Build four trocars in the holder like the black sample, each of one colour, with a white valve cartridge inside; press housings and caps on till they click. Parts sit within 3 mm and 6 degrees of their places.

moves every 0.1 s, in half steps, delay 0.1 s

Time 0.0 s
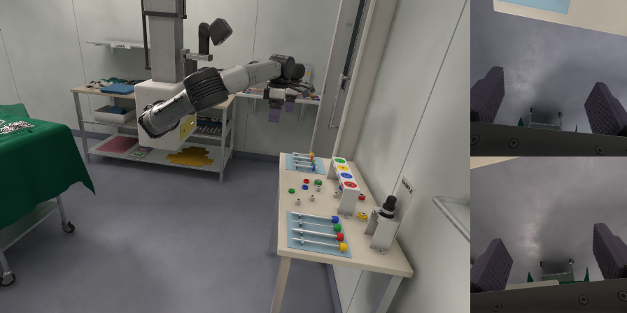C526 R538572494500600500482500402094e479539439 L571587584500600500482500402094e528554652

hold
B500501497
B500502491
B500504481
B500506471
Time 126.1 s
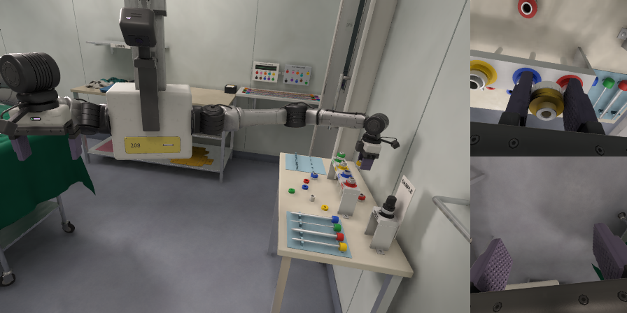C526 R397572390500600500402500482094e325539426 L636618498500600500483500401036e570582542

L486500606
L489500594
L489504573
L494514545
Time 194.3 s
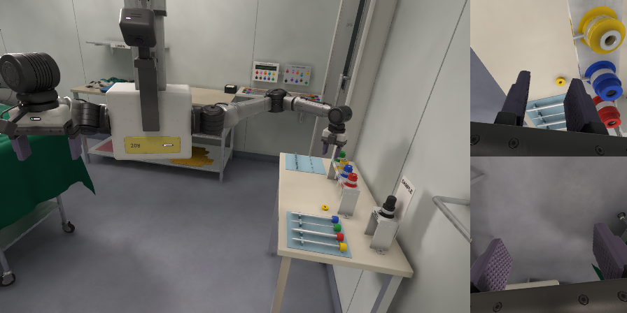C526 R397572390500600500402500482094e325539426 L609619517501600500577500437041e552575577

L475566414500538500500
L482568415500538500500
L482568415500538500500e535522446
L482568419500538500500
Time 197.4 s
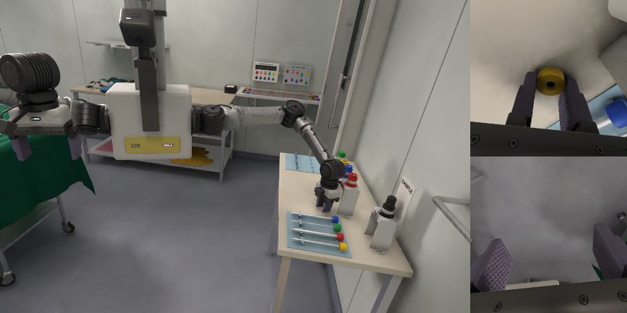C526 R397572390500600500402500482094e325539426 L601664484500600500535500406028e568583550

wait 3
L500478500
L500454500
L502428504e491500527
L503416508
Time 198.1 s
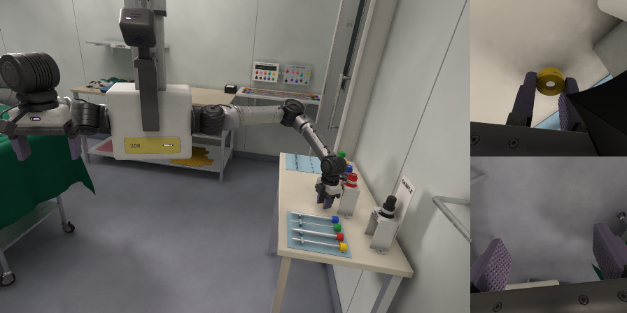C526 R397572390500600500402500482094e325539426 L601658484500600500535500406028e567582552

L506408520
L509410533
L515414555
L521422570
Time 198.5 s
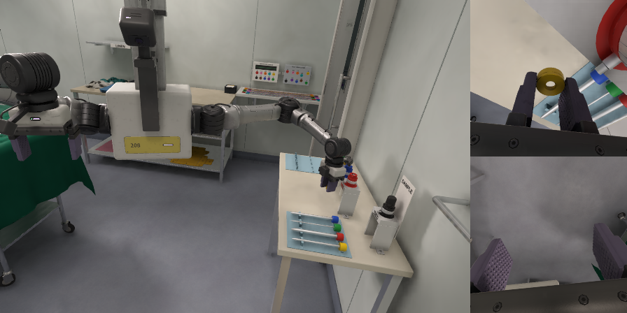C526 R397572390500600500402500482094e325539426 L602639489500600499535499406028e564581559

L524430580
L526434584e470490547
L530436585e474494541
L538436583e479492530
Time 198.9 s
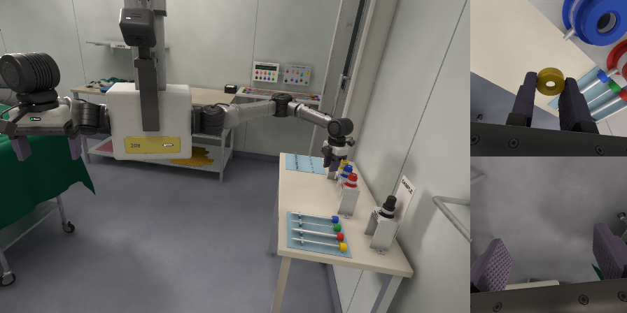C526 R397572390500600500402500482094e325539426 L607625505500600499535499406028e558578569

L553444571e491490511
L568456558e507496489
L572472537
L566490522
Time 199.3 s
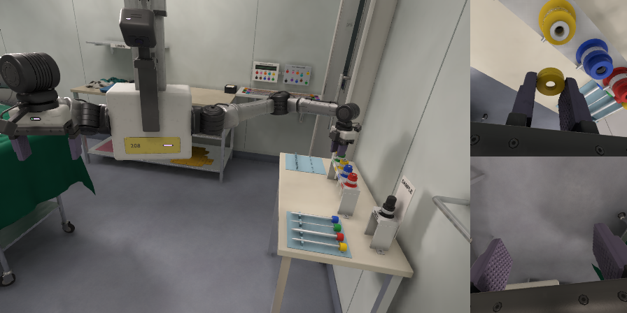C526 R397572391500600500402500482094e325539426 L619614519500600499535499406028e556577572

L545510510
L522520504
L506518499
hold
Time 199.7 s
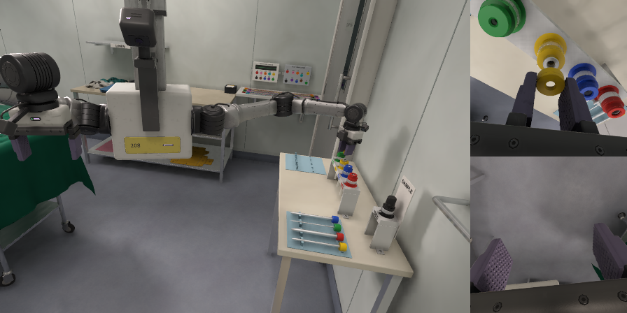C526 R397572390500600500402500482094e325539426 L627616522500600500535500406028e559577567

hold
hold
L500512498505500489500
L498522498508500479500
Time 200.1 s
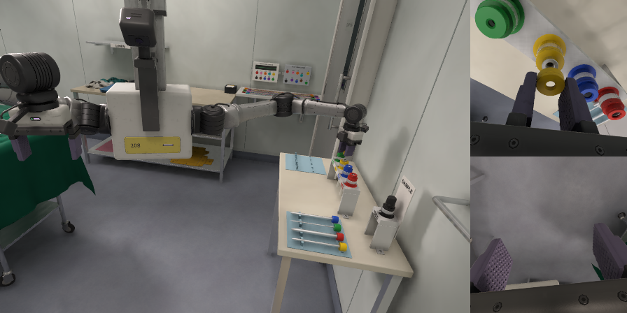C526 R397572390500600500402500482094e325539426 L627616521501600500535500406028e559577567

L496528498508500477500
L498526500506500483500
L500520500
L502510500
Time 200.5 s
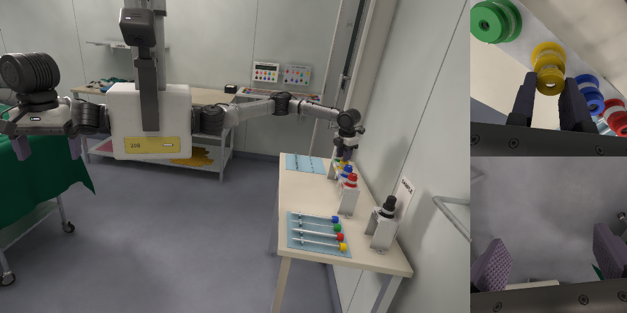C526 R397572390500600500402500482094e325539426 L626622521514599506535500406028e557577570

L504504502
L506502501
L504502502497500506500
L502502500495500515500
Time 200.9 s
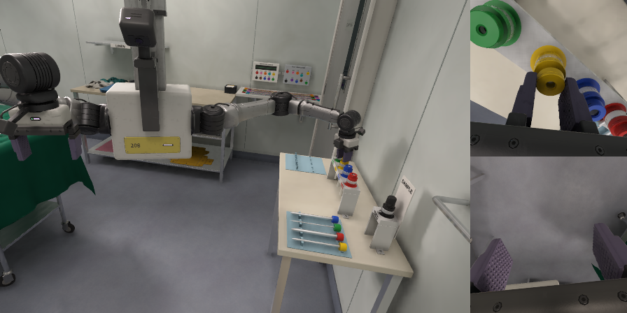C526 R397572390500600500402500482094e325539426 L627623521514599505535500406028e557577570

L500502500492500519500
L498502498492500521500
L498502500
L500504500
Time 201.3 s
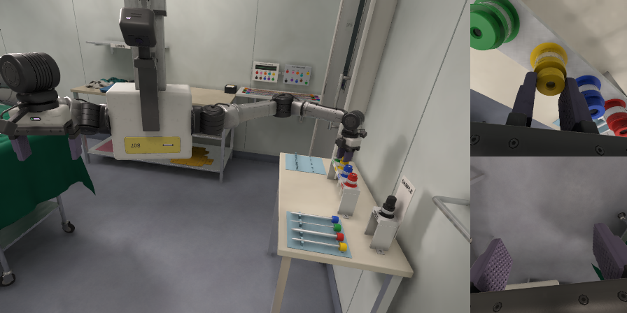C526 R397572390500600500402500482094e325539426 L627623521501600500535500406028e559578568

hold
hold
hold
L496508500
L494518501
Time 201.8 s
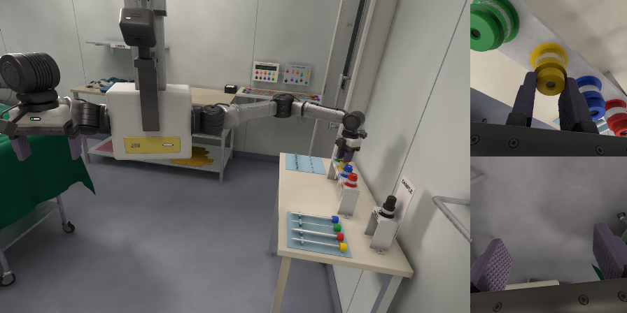C526 R397572390500600500402500482094e325539426 L627624521501600500535500406028e559578567

L494524501500500502500
L492530499
L490530499
hold
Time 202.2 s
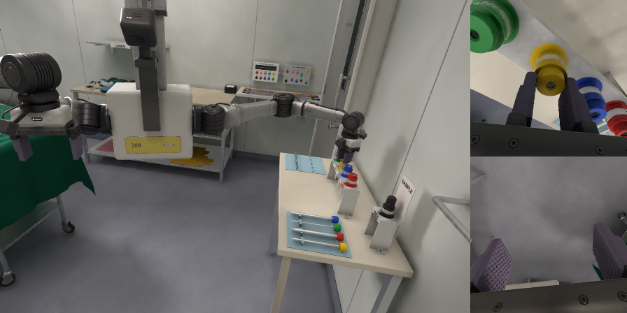C526 R398572391500600500402500482094e325539426 L627624521501600500535500406028e559578568

hold
hold
L494518499500500502500
L496508500
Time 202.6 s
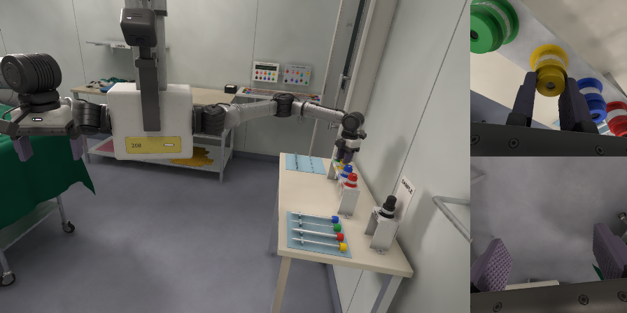C526 R398572391500600500402500482094e325539426 L627625521502600500535500406028e559578568

L498504500500500500500
L500500500500500500518
hold
hold
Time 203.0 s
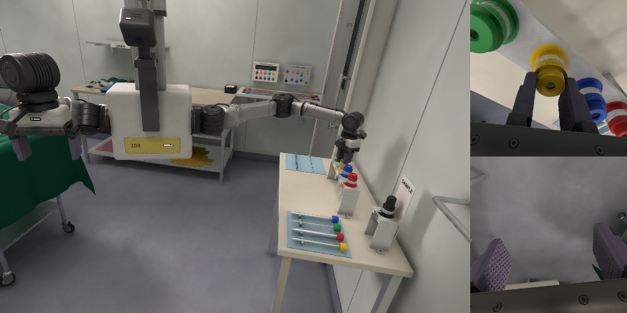C526 R397572390500600500402500482094e325539426 L627625521502600500535500406028e559578568

hold
L500498500
hold
hold
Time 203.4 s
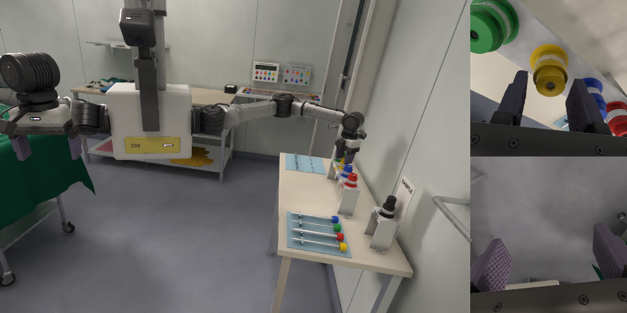C526 R397572390500600500402500482094e325539426 L627624521502600500535500406046e559578568

hold
L497482492500500500494
L494462480500504500500
L485458451500512502500e514502479
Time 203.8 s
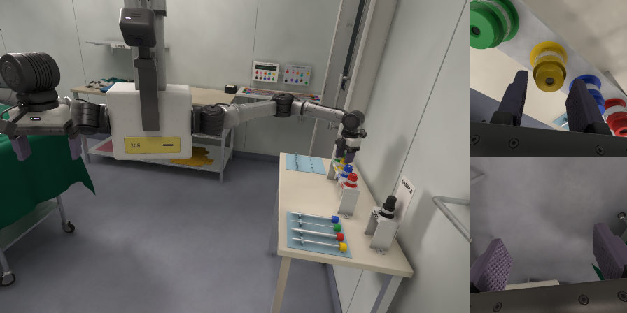C526 R397572390500600500402500482094e325539426 L627622520502600500535500406046e559578567

L476466424500518504500
L468472403499522506500
L466478397499524506500
L468484395499526506500
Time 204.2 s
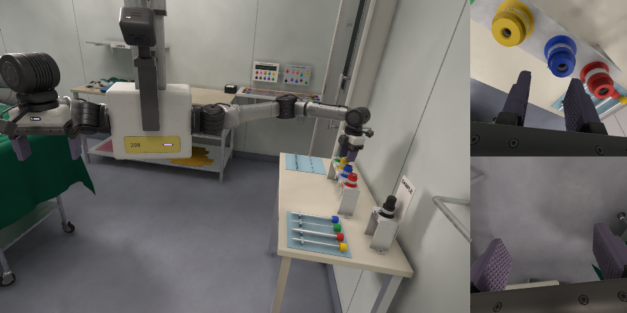C526 R397572390500600500402500482094e325539426 L622615504499600500522500402040e563578562

L468494395500526504500
L466508395500526504500
L466524397501526506500
L469542405499526506500
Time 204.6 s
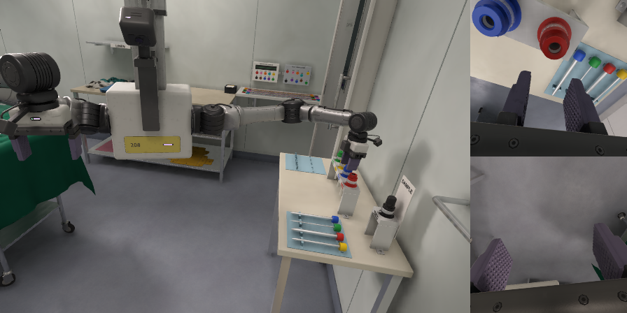C526 R397572390500600500402500482094e325539426 L615615483496600501504501400040e568580549

L471556412499524506500
L477570428500520504500
L482582443500516502500
L488588463500510502500
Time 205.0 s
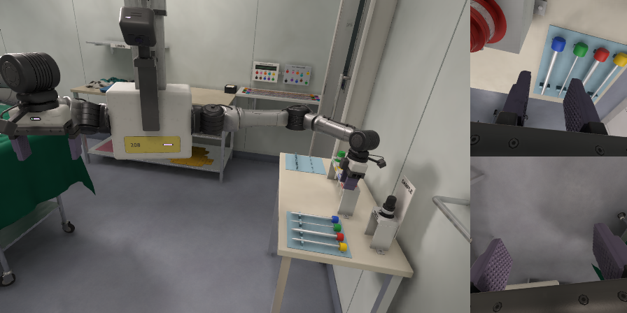C526 R397572390500600500402500482094e325539426 L610627466492600502488501401040e571583537

L494590480
L497584492498502500500
L500572498
L500554500
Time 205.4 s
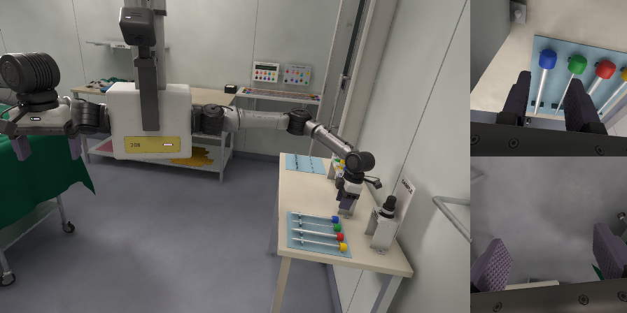C526 R397572390500600500402500482094e325539426 L608645462491600501484500401040e572585531

L500538500
L500520500
hold
hold
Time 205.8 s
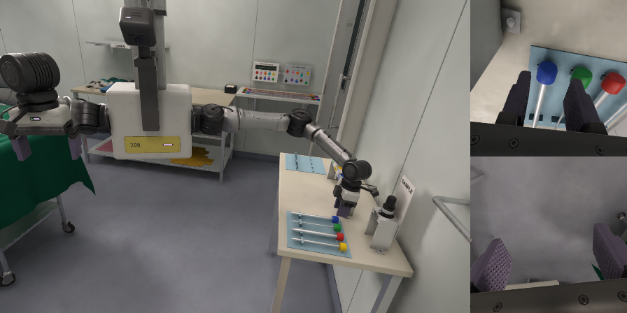C526 R397572390500600500402500482094e325539426 L608652462491600501484500401040e572587530

hold
L500514500
L500532500
L500544502
L500542500
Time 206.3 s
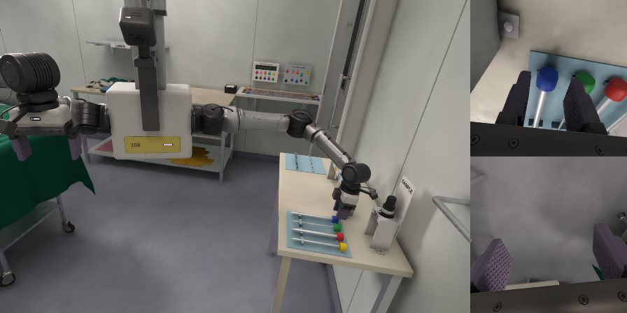C526 R397572390500600500402500482094e325539426 L608656462491600501484500401040e573587530

L500536500
L500528500
hold
L500506502
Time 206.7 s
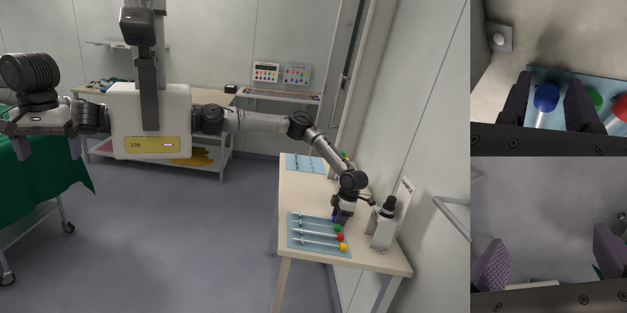C526 R397572390500600500402500482094e325539426 L608663462491600501484500401040e573589528

L500500500
hold
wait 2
L500500500502500500460
hold
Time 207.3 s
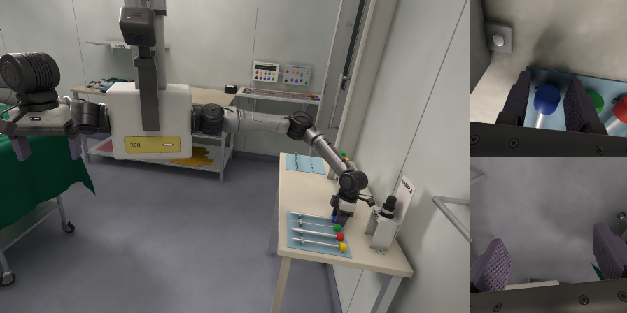C526 R397572390500600500402500482094e325539426 L608663462492600501484500401040e573589528

L500500500500500500500
hold
hold
hold
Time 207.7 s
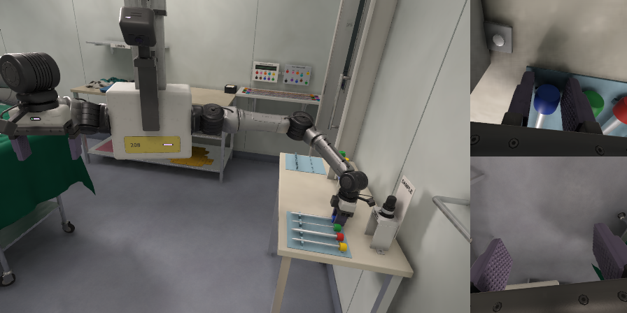C526 R397572390500600500402500482094e325539426 L608663462492600502484500401029e573589527

hold
hold
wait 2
L500478500
L500452500
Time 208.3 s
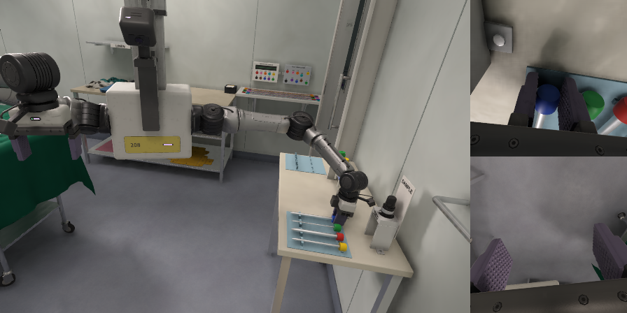C526 R397572390500600500402500482094e325539426 L608663462492600502484500401026e573589527

L504424504499500492500
L507410507498500484500
L509404511495500474500e495478551
L512406515493500467500e491482553
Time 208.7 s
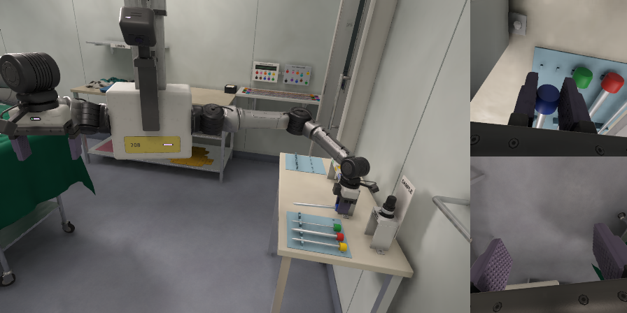C526 R397572390500600500402500482094e325539426 L609649463497600501484501401026e572585533

L514408517492500463500
L514408517494500462500
L514408515494500460500
L514406515494500460500
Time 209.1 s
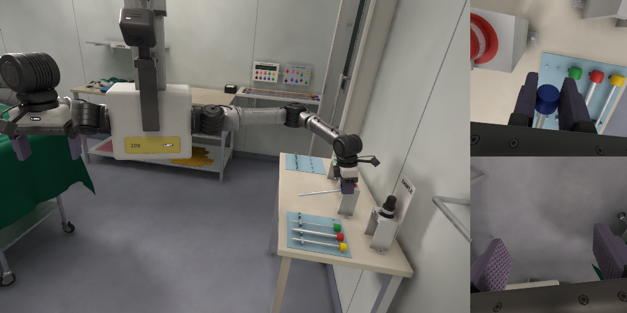C526 R397572390500600500402500482094e325539426 L612630466523597496484500401026e570581543

L512406517494500462500
L512406517494500462500e489494531
L514406517492500463500e489496529
L514406515492500463500e490496525
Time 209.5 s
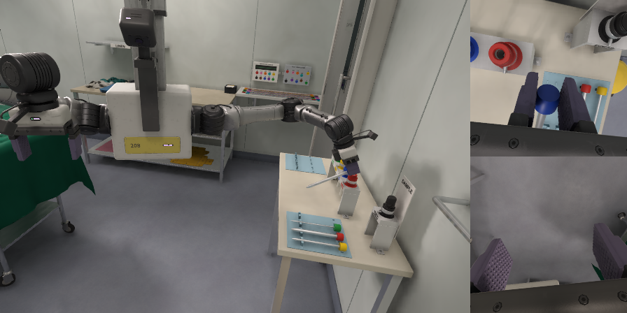C526 R397572390500600500402500482094e325539426 L614611470549587492484500401026e567579551

L512406517494500462500
L512406517494500460500
L512410521494500460500
L515416527494500460500
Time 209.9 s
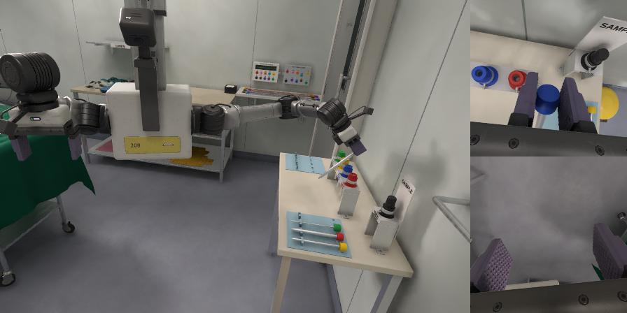C526 R397572390500600500402500482094e325539426 L617589473573568488484500401026e565577556

L518428536494500460500
L519440546492500463500
L522456558492500463500e466498562
L525468568494500460500e458500568
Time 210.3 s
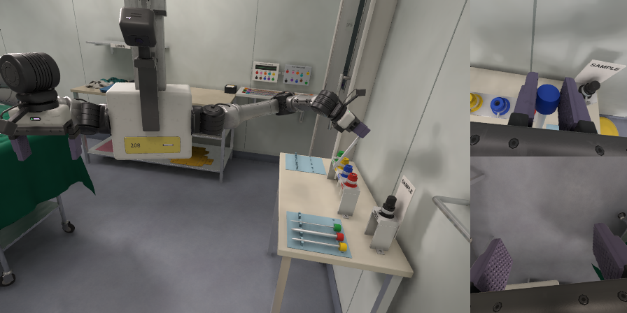C526 R397572390500600500402500482094e325539426 L620574482588545485484500401026e561575563

L528480576494500462500e453508573
L528488580494500464500e451510569
L525494572495500468500
L520500558495500474500
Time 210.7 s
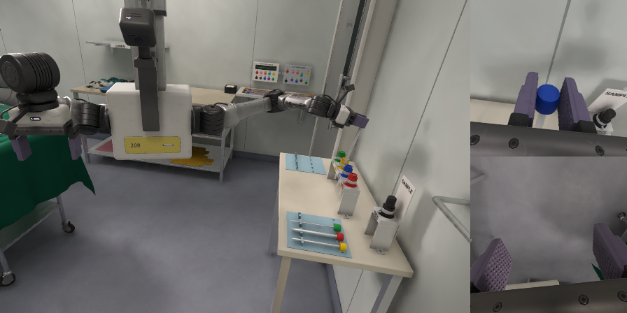C526 R397572390500600500402500482094e325539426 L626571497597519484484500401026e552576577

L512512537496500484500
L506522518497500492500
L501516506
L500506500
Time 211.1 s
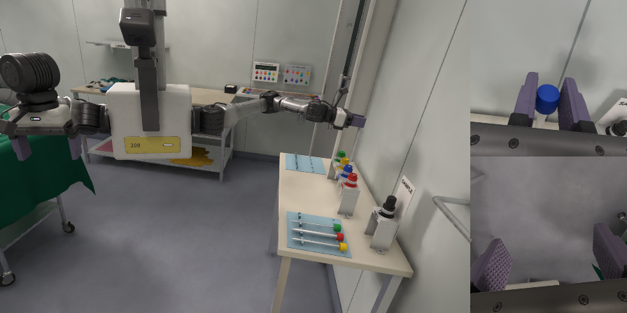C526 R397572390500600500402500482094e325539426 L628573504598509484484500401026e547580584

hold
hold
L502514500
L502526500
L500536500
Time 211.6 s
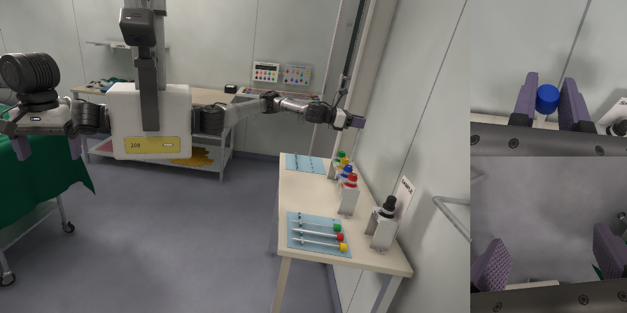C526 R397572390500600500402500482094e325539426 L628574504598509484484500401026e547580584

L500540500
L500552500
L500564500
L500578500
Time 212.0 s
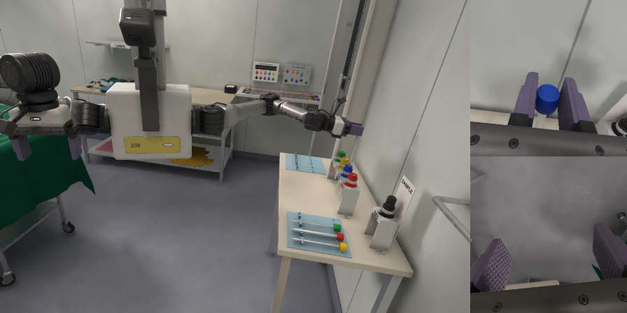C526 R397572390500600500402500482094e325539426 L628583504598509484484500401026e546583584

L500588500
L500592500
L500590500
L500580500
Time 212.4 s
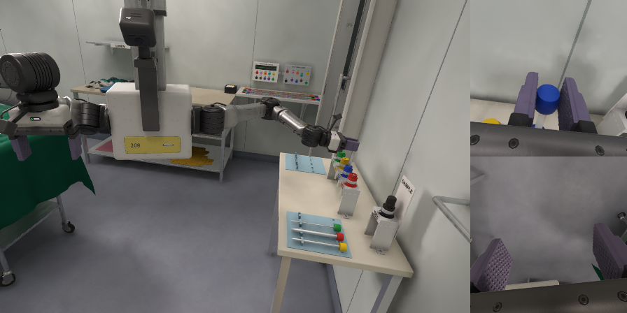C526 R397572390500600500402500482094e325539426 L628600504598509484484500401026e547588584

L500568500
L500550500
L500534500
L500518500
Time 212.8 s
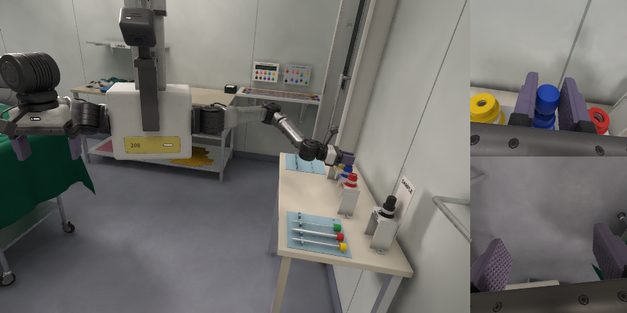C526 R397572390500600500402500482094e325539426 L628615504598509484484499401026e548593583

hold
hold
L500502500500500500518
hold
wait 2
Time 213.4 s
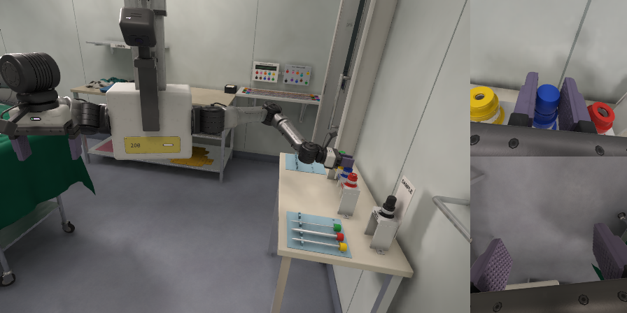C526 R397572390500600500402500482094e325539426 L628617504598508484484500401026e548593583

L500500500
hold
hold
hold
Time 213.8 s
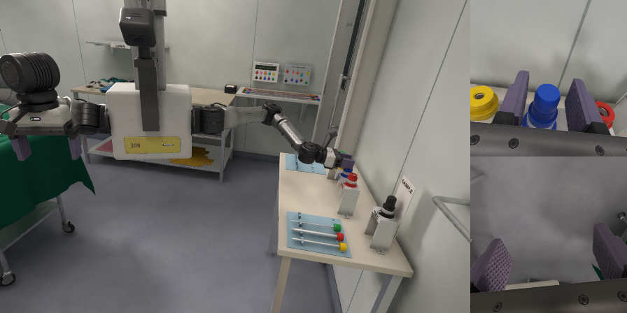C526 R397572390500600500402500482094e325539426 L628617504598509484484500401044e548593583

L500478500
L498456500500500502496
L487438493503500508500
L472436485504500516500
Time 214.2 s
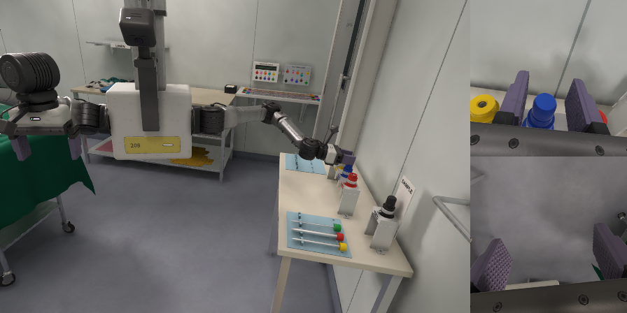C526 R397572390500600500402500482094e325539426 L628611504598510484484499401044e547592583

L455448474505500526500
L445466467505500534500
L448488459506500538500
L457504454508500537500
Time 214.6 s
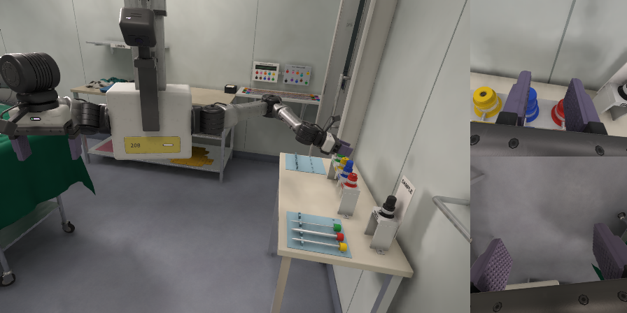C526 R397572390500600500402500482094e325539426 L618602498594529484484500401040e548584583

L469522449508500537500
L474534444506500538500
L482546441506500540500
L488552439506500540500e542508438
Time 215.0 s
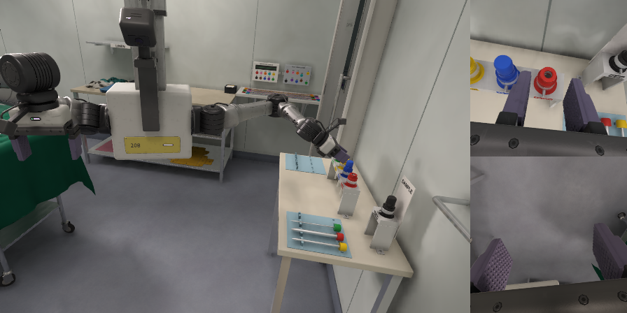C526 R397572390500600500402500482094e325539426 L612606489585551486484500401040e554581575

L492556438506500538500e542514432
L492558438506500538500
L492558438508500537500
L490558439508500537500
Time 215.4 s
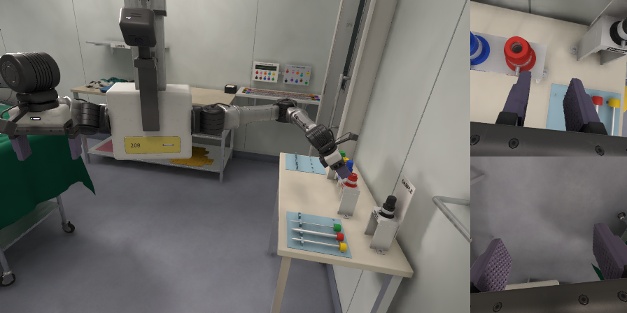C526 R397572390500600500402500482094e325539426 L610618475565575489484500401040e563583562

L490556437506500538500
L490554439506500538500
L490554439506500538500
L490554439506500538500
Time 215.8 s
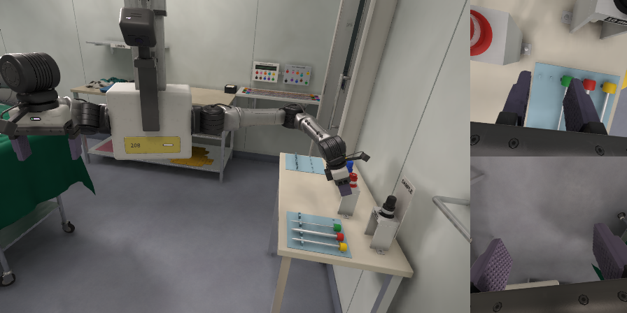C526 R397572390500600500402500482094e325539426 L608630462543590493484500401040e569584547

L488554439506500538500
L488554439506502538500
L490552441506502538500
L490550443506500536500
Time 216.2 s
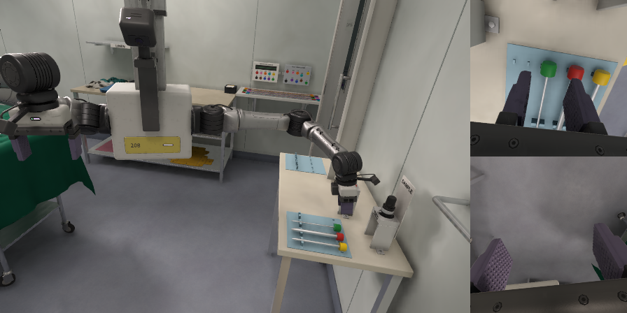C526 R397572390500600500402500482094e325539426 L606640451520598497483500401040e572586530

L491542449505500530500
L492534457505500526500
L495526470504500518500
L496518480501500512500
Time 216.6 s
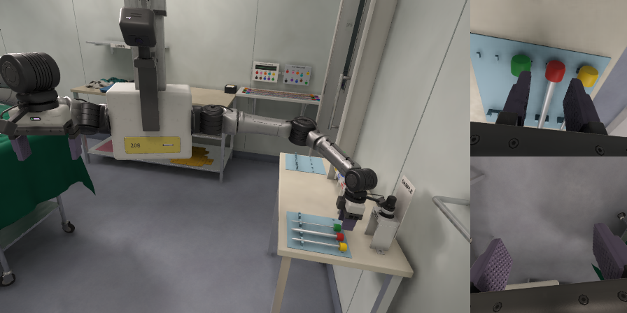C526 R397572390500600500402500482094e325539426 L604650439495600501483500401040e573590514

L497508490501500506500
L500502496
hold
hold
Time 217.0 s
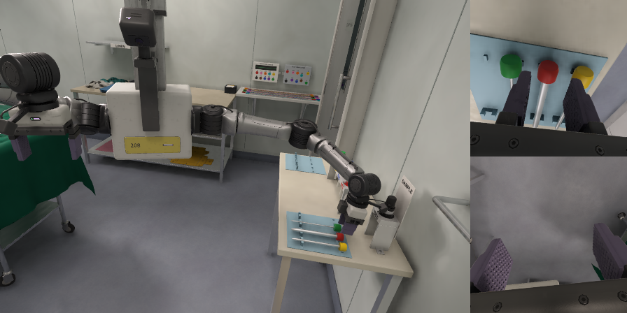C526 R397572390500600500402500482094e325539426 L604651437492600502483500401040e572591509

L502516500
L502532502
L500544502
L500542500
L502536500
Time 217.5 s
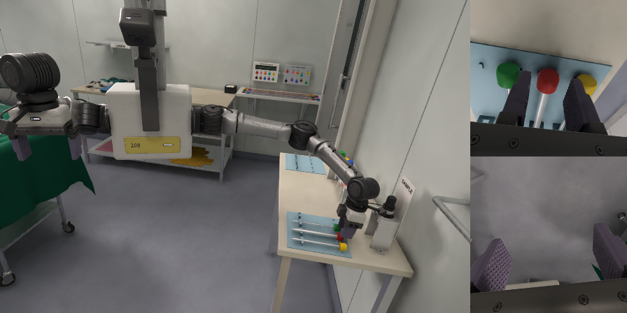C526 R397572390500600500402500482094e325539426 L604657438492600501483500401040e572593508

L502528500500498500500
L502516500
hold
hold
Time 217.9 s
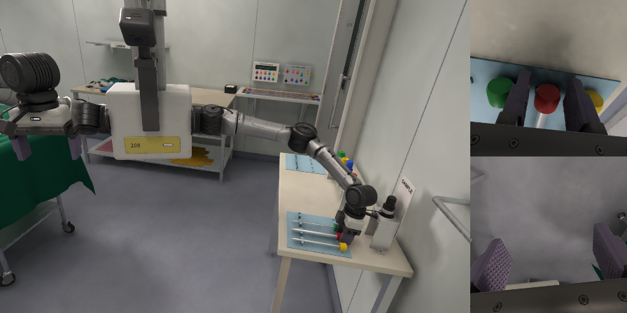C526 R397572390500600500402500482094e325539426 L604662438492600501484500401040e572595507

hold
L500500500500500500460
hold
hold
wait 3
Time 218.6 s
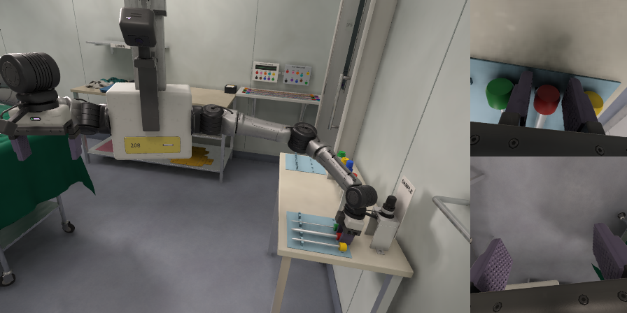C526 R397572390500600500402500482094e325539426 L605663437492600501484500401032e572595507

hold
hold
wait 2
L500478500
L500454502
